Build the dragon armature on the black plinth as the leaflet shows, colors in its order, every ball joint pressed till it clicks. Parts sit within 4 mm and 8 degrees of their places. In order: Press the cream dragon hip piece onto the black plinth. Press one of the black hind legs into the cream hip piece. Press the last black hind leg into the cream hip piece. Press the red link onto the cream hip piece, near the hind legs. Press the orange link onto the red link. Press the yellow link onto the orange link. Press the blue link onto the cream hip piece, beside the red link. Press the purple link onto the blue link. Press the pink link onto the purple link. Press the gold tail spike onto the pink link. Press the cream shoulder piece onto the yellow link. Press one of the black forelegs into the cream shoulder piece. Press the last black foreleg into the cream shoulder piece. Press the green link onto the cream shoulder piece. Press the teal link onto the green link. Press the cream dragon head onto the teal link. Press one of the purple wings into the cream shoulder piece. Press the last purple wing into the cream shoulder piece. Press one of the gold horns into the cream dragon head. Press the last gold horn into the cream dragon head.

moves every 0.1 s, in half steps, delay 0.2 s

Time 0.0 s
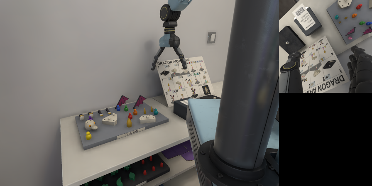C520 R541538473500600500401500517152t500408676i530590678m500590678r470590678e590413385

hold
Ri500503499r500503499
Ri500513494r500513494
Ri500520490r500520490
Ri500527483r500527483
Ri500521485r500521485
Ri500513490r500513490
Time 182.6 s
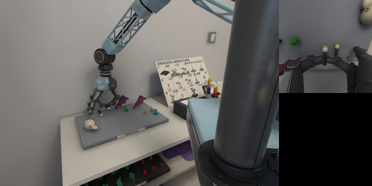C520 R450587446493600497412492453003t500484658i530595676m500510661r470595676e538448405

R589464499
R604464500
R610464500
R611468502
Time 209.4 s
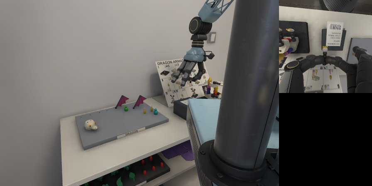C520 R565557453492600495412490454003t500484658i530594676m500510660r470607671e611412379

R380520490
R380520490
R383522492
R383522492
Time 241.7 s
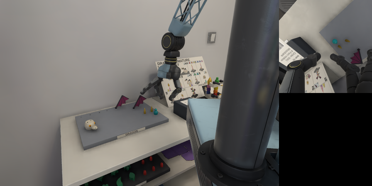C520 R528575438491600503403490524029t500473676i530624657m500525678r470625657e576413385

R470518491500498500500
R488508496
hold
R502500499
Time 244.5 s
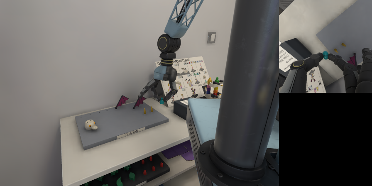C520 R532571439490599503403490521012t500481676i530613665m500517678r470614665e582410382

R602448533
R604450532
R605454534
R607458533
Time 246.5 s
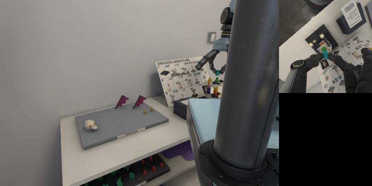C520 R612546467490599502403490521012t500481676i530613665m500517678r470614665e622410371

R501508497
R503516497i500501500r500501500
R504522499i500502499r500502499
R502520499i500502499
R500520500m500492498
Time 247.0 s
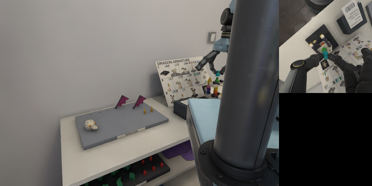C520 R612548466490599502403490521011t500482675i530614665m500516677r470615665e622411372

R500518500t500505498i500500501m500491497
R500520500t500506498i500498501m500490496r500499501
R500522500
R500528500t500503499i500499500m500493498r500499500
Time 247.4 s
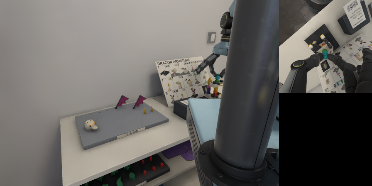C520 R612551466490599502403490521010t500483675i530616664m500515678r470616665e623412373

R500532500i500502499r500502498
Ri500502499r500502498
hold
hold
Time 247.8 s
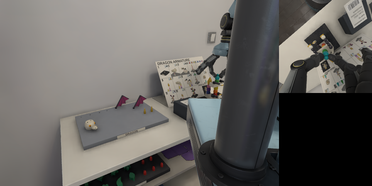C520 R612552466490599503403490520010t500484674i530615665m500517677r470615664e623412374

R499518498
R499508498m500494499
R499506498t500501500m500498500
R500504500t500500499m500500499
R500502500t500499500m500501500
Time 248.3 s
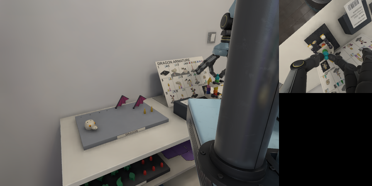C520 R612552466490599503403489521011t500484674i530616664m500517677r470616664e623412373

R500498500
R497484499t500498500m500501500
R492470494t500498500m500501500
R468462481500496500500t500493500i500501499m500505500r500501499
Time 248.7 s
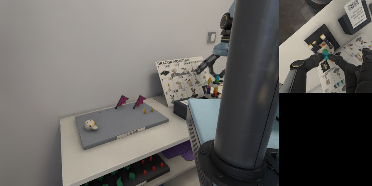C520 R612551466490599502403490521013t500483674i530615664m500519677r470616664e623412373

R440466461500488500500t500489502i500505496m500510501r500505497
R413480450500482500500t500486502i500507495m500513501r500506495
R401494445499478498500t500485502i500507495m500513501r500506495
R396504445499478498500t500486501i500504496m500512501
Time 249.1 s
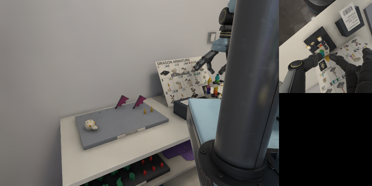C520 R604545461490599502402490515028t500475675i530618662m500526677r470619661e617406366

R395508447500476500500i500502498e469484485
R397512447498474501500t500494500i500503497m500504500e473490490
R396516449498474501500r500501499e472494497
R393518452498472501500e467496503
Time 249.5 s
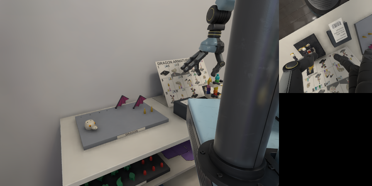C520 R584546450491600501400491500055t500461676i530621660m500539678r470624658e610402363

R393516452500472500500e467496507
R393518454500472500500i500504496e469498513
R394520456499472498500e468502517
R391522459500470500500e465508522
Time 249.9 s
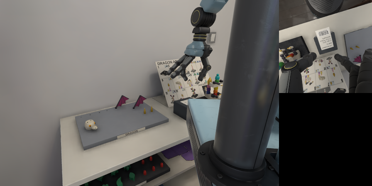C520 R563549439492600499402492480057t500459676i530622660m500539678r470624657e603401364

R393522459500470500500
R393522459500468500500
R391524461500468500500
R390524464500470500500
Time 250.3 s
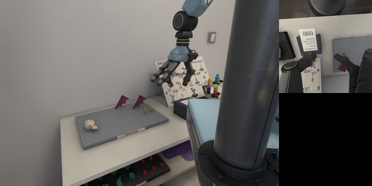C520 R541553430493600497408493461057t500459676i530622660m500539678r470624657e595403369

R391524466502470499500
R389524466502470499500
R389526466500470500500
R390526468500470500500
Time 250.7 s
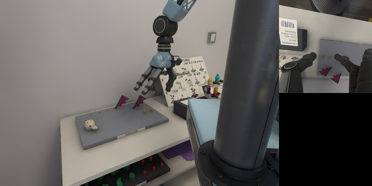C520 R519558423495600497419494442057t500459676i530622660m500539678r470624657e584407376

R390526470501470502500
R390526468503470501500
R390528470502472499500
R389528473502472499500
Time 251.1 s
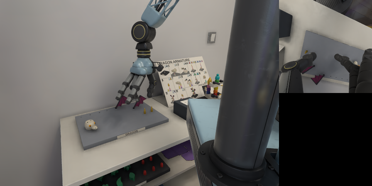C520 R497564416496600496433494426057t500459676i530622660m500539678r470624657e571413384

R388528477500472500500
R388528477501474502500
R388528477501474502500
R389528479503476501500
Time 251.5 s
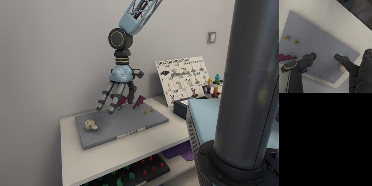C520 R475569410498600496449495414057t500459676i530622660m500539678r470624657e555423391

R390528483503476501500
R395528485503480501500
R404526486503482501500
R429522491501488502500
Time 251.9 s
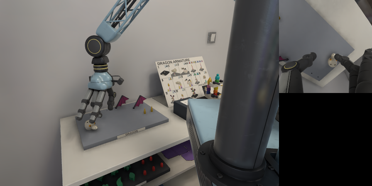C520 R452575406499600496464496407057t500459676i530622660m500539678r470624657e539434395

R451516494501492502500
R478508499
R493502498
hold
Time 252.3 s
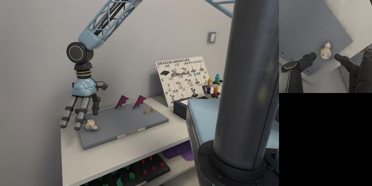C520 R439579404499600496472496404057t500459676i530622660m500539678r470624657e531440396

hold
hold
R500512500
R499524498500498500500
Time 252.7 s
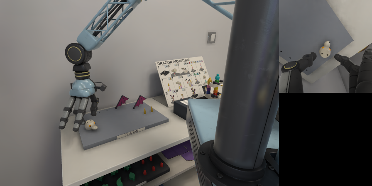C520 R439579404499600497472496404057t500459676i530622660m500539678r470624657e531440396

R499532498
R500530500t500502500i500503497m500498500
R500524500t500505500m500495500
R500518500m500495500
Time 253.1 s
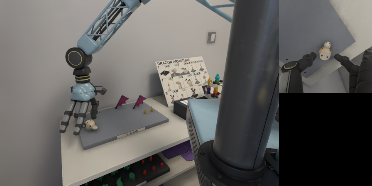C520 R438585403499600496473496404057t500459676i530621660m500539678r470624657e529443397

R500512500t500505500m500495500
Rt500505500m500495500
R502502499t500505500m500495500
Rt500505500m500495500
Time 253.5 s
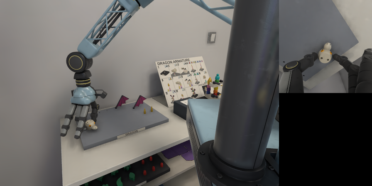C520 R438588404499600496473496404045t500464676i530621660m500533678r470624657e528445397

Rt500503499m500495499
R500500500t500511497i500501499m500483495r500495504
Rt500519494i500497502m500471489r500493506
Rt500521493i500494505m500468488r500492506
R500496500t500522493i500493505m500468488r500492506
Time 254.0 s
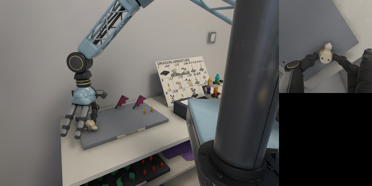C520 R438588403499600497473496404040t500467676i530620662m500530678r470622659e528445397

R500492500i500495503r500492506
R500492500i500496503r500492505
Ri500493504r500492505
Rr500492505
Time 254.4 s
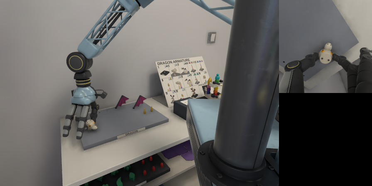C520 R438587403499600497473496404039t500468676i530610668m500530678r470612667e528444397

Ri500497502r500492505
Ri500495502r500492504
R504492501i500496502r500491504
R511480502
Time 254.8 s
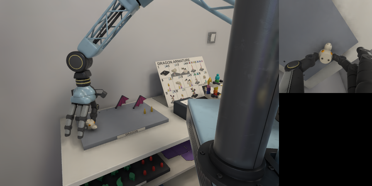C520 R438587403499600497473496404039t500468676i530605672m500530678r470602673e528444397

R531466510500502500500i500496502
R558458520500504500500
R582456529500506500500
R596456533500508500500
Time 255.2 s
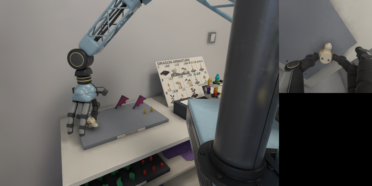C520 R442583405499600497472497404039t500468676i530599675m500530678r470595676e534439397

R603458534500508500500i500498501
R605462536499508498500
R608464537499508498500
R606464538497510499500
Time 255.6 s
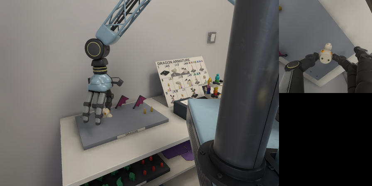C520 R461574412498600497467497406039t500468676i530597676m500530678r470595676e550428395

R605464536497510499500
R607466535499510498500
R608468537500510500500
R608468537500510500500
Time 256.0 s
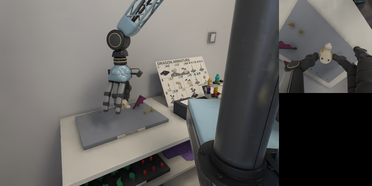C520 R482567419498600497461496408039t500468676i530596676m500530678r470595676e567420392

R608468537499510498500
R605470536499512498500
R606470538499512498500
R608472537499512498500
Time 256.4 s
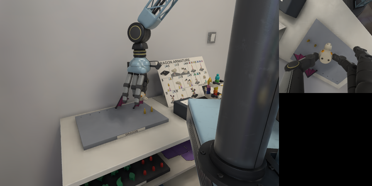C520 R504561427498600497455496411039t500468676i530596676m500530678r470595676e582414386

R608470537499510498500
R607472535500510500500
R608472537500510500500e562486470
R608472537500512500500e559490473
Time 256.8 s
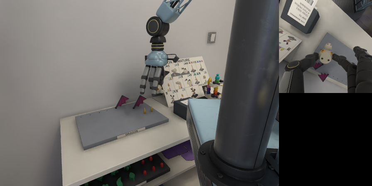C520 R525555435498600497448496415039t500468676i530596676m500530678r470595676e595409379

R609472539499512498500
R608474537499512498500
R608474537499510498500
R608474537500510500500
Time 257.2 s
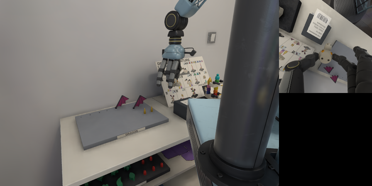C520 R547549443497600497441496419039t500468676i530596676m500530678r470595676e606407374

R608476537500510500500
R610478536499510498500
R609478539501510497500
R608478537501510497500
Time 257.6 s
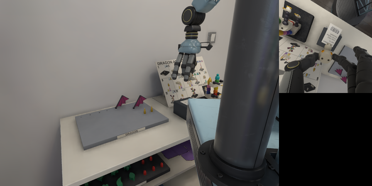C520 R568545451497600497436496424039t500468676i530596676m500530678r470595676e615407370

R610478536500510500500
R610482536500508500500
R605486536500508500500
R598490534499508498500
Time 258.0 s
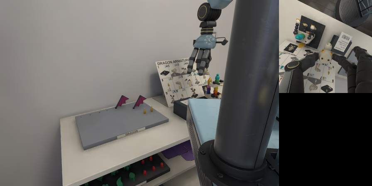C520 R590540459497600497431496428039t500468676i530596676m500530678r470595676e623409368

R582496529
R560506520
R533508510502502499500
R512506504
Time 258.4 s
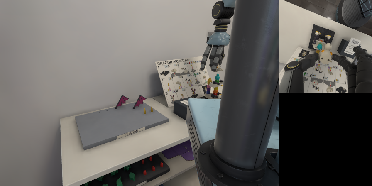C520 R609539466497600497428495431039t500468676i530596676m500530678r470595676e629412369

R503502501
hold
hold
hold
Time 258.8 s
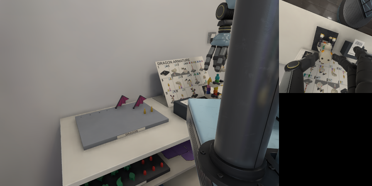C520 R612540467497600498427496432039t500468676i530596676m500530678r470595676e630413370

hold
R500506500t500530488m500456479r500501500
R501514502502502499500t500533486m500452476
R501520502t500534486m500451475r500500501
R498518501
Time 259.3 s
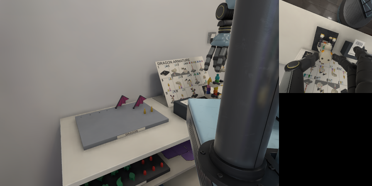C520 R612541467497600498427497432038t500468675i530596676m500530677r470596676e630413370

R499518498
R500518500r500499500
R500520500
R500524500
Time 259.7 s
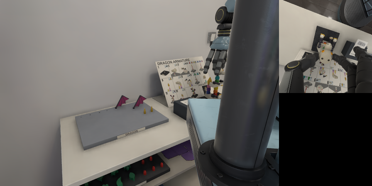C520 R611545467497600499427497432038t500469675i530596676m500530677r470595677e631414372

R502530499
R502532499
hold
hold
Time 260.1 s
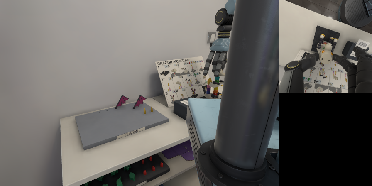C520 R611546467497600499427497432038t500469675i530596676m500530677r470595676e631415372

hold
R501516497
R501508497t500524491m500461484
R500506500t500509498m500486497
R500504500t500499500m500499500
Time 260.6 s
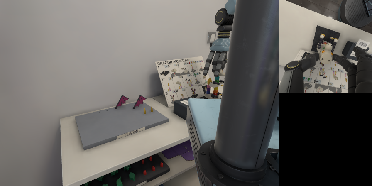C520 R611546467497600499427497432038t500469675i530596676m500530677r470595676e631415372

R500502500m500499500
R502500499m500499500
Rt500499500m500499500
R500498500t500498500m500502500
R500484500t500493500i500510495m500506500r500510495
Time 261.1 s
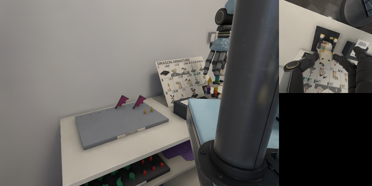C520 R612546467497600498427497432042t500467675i530596676m500533678r470595676e631414372

R496468499t500491501i500517490m500508500r500517491
R478450499499496498500t500493501i500516490m500505500r500517490
R455444499497490499500t500501501i500520485m500498501r500521485
R422460500497484497500t500507500m500493500
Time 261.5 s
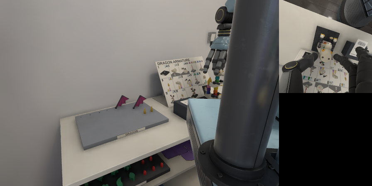C520 R611542467497600499427497432055t500460675i530608670m500539678r470607670e629412370

R398484499497480497500t500511500m500490500
R384504500496474495500t500512500m500489500
R381512499494472496500t500511500m500488500
R383518498494472496500t500507498i500498502m500488497r500498501
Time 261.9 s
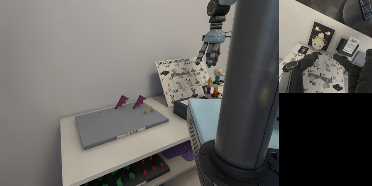C520 R595535466500600497435497424042t500467676i530624657m500532678r470624658e622410372

R385520497496470495500t500501500i500501500m500499500r500500499
R386524499496468495500t500502501m500500501r500501499
R386526499496468495500t500506498i500499501m500490497r500500501
R386528499496468495500t500518493i500495504m500472488r500496503
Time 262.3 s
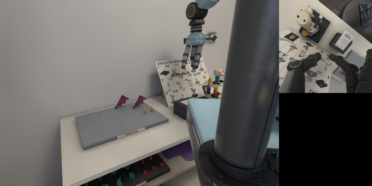C520 R572539465505600494452497412025t500474675i530625657m500522677r470623658e613414381

R385528497497468492500t500500501i500501499m500501500r500501500
R385528497497466492500m500511505r500502498
R387530497497466492500i500503497e444538553
R387532499498466494500t500496501
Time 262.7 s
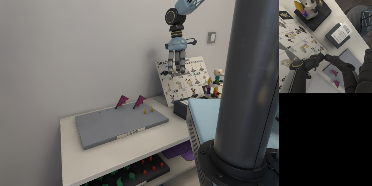C520 R549544464511599493473496404006t500482674i530623659m500511674r470623658e601420391

R389532496500466494500
R387532497500466494500
R386534495500466494500
R387536499502468493500
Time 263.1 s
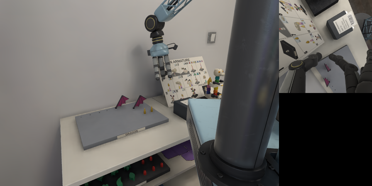C520 R526551464517598495497495400021t500476676i530624657m500521678r470624657e588428401

R389534498502468493500
R389534496502470493500
R389536496502470493500
R389538496502472495500
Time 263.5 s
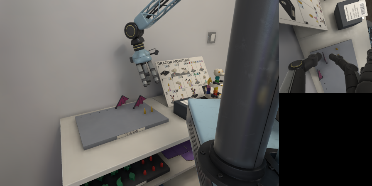C520 R503557463523597499519495402022t500476676i530624657m500521678r470624657e571437408

R391538495502472495500
R399536497502476495500e420554515
R408534496503480497500e427552510
R432528498504486499500
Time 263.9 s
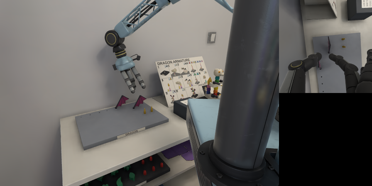C520 R481565462527596505538494408022t500476676i530625657m500521678r470624657e553448412

R455522499504490499500
R478510499
hold
hold
